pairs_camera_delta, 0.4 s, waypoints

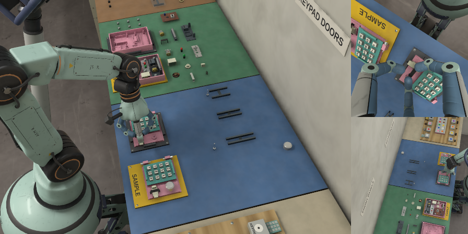R -114 64 1152, 13 82 56, -20 -54 82, 25, tips 0 -18 130, 20 8 132, -19 8 132. Base. Camera 936, -6 -67 -74

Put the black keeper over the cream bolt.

position x=-1 y=+8 z=+11 rotation rx=+0.0 ry=-0.2 rz=+0.6 grip=-15 thumb thumb_x=+0 thumb_y=+1 thumb_z=+0 index index_x=-7 index_y=-1 index_z=-3 middle middle_x=+6 middle_y=-1 middle_z=-3 | base forward=+0 left=+0 turn_left=+0.0
